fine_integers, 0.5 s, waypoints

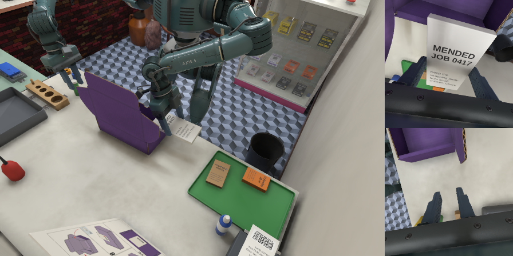R 523 -172 957, 2 25 -97, 100 -3 1, 29. L 475 212 911, 1 37 -93, -100 1 -1, 80. Base. Camera 949 467 1495, -62 -25 -74, -45 89 8
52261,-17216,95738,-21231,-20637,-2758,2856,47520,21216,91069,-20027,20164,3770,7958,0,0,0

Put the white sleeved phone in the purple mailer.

52243,-17218,95751,-21228,-20636,-2773,2856,48810,4095,90116,-19810,20462,3613,6803,-2,0,1
